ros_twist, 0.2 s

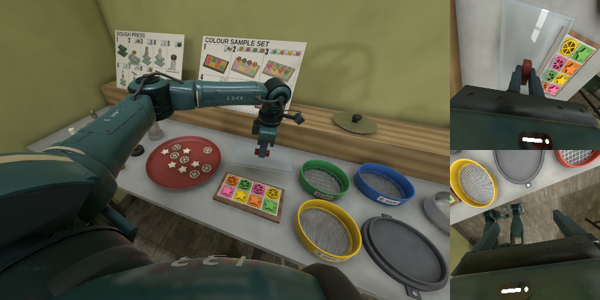R 316 -271 221, 0 0 -100, 0 -100 0, 110. L 525 135 102, 1 2 -100, -96 -28 -1, 15. Base. Head 30 42. Camera 102 41 484, 65 37 -67, 49 -87 0

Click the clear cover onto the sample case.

right_twist: {linear: {x: 0.000, y: 0.000, z: 0.000}, angular: {x: 0.00, y: 0.00, z: 0.00}}
right_gripper: {position: 0.110}
left_twist: {linear: {x: -0.256, y: 0.007, z: -0.005}, angular: {x: -0.01, y: 0.01, z: -0.34}}
left_gripper: {position: 0.008}
cmd_vel: {linear: {x: 0.000, y: 0.000}, angular: {z: 0.00}}
head: {pan: 0.00, tilt: 0.00}
